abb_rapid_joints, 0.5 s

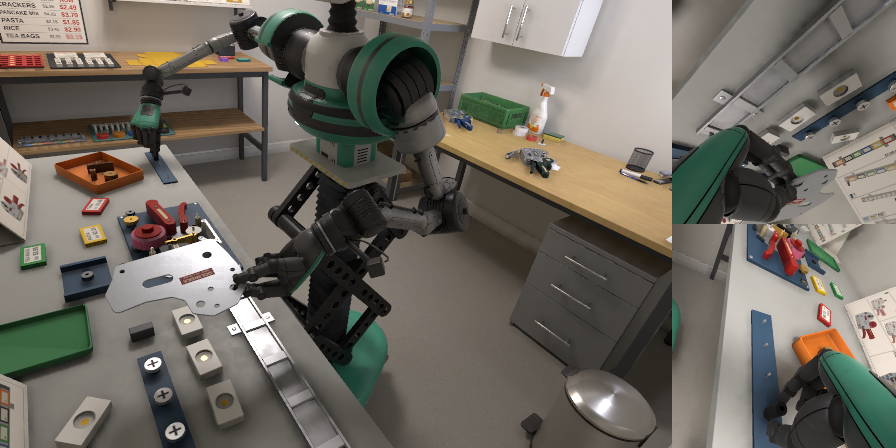R joints 71 99 -93 95 132 -52 -85, 348 -470 27, 0 -1 -100, 53 85 -1, 9, tips 15 30 124, 15 64 126, 6 43 74, -10 40 66, -22 39 59. L joints -23 16 31 134 55 -60 164, 431 349 127, 98 -16 9, -6 19 98, 0, tips 15 -42 124, 22 -53 125, 7 -53 125, -10 -43 56, -22 -42 51. Torso joints 302. Base. Camera 632 815 537, -54 -67 -51, -81 58 10
T_ROB_R: MoveAbsJ [70.8,99.0,-93.4,95.4,132.5,-52.1,-84.7], vmax, fine, tool0;
T_ROB_R: g_MoveTo 8.7;
T_ROB_R: Set_thumb [15.0,30.0,124.5];
T_ROB_R: Set_index [15.3,64.2,125.6];
T_ROB_R: Set_middle [6.1,43.2,73.8];
T_ROB_R: Set_ring [-9.8,40.4,65.9];
T_ROB_R: Set_little [-21.6,38.9,59.5];
T_ROB_L: MoveAbsJ [-23.2,16.5,30.5,134.0,54.7,-60.3,164.4], vmax, fine, tool0;
T_ROB_L: g_MoveTo 0.0;
T_ROB_L: Set_thumb [14.7,-42.2,123.9];
T_ROB_L: Set_index [22.0,-53.3,124.8];
T_ROB_L: Set_middle [6.5,-53.1,125.3];
T_ROB_L: Set_ring [-9.8,-43.3,55.7];
T_ROB_L: Set_little [-22.0,-41.8,50.8];
Set_torso [302.4];
Set_base [0.0,0.0,0.0];

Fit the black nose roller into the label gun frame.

T_ROB_R: MoveAbsJ [70.7,98.9,-93.2,95.6,132.3,-52.1,-83.7], vmax, fine, tool0;
T_ROB_R: g_MoveTo 0.0;
T_ROB_R: Set_thumb [16.0,41.4,121.7];
T_ROB_R: Set_index [17.4,51.5,123.0];
T_ROB_R: Set_middle [6.1,43.3,70.9];
T_ROB_R: Set_ring [-9.8,40.4,62.9];
T_ROB_R: Set_little [-20.5,39.9,57.5];
T_ROB_L: MoveAbsJ [-23.2,16.4,30.6,134.0,54.8,-60.2,164.3], vmax, fine, tool0;
T_ROB_L: Set_thumb [18.8,-83.2,97.9];
T_ROB_L: Set_index [19.0,-34.3,114.8];
T_ROB_L: Set_middle [3.7,-29.7,109.9];
T_ROB_L: Set_ring [-9.9,-43.5,55.6];
T_ROB_L: Set_little [-21.7,-41.9,50.8];
Set_base [0.0,-0.1,0.0];
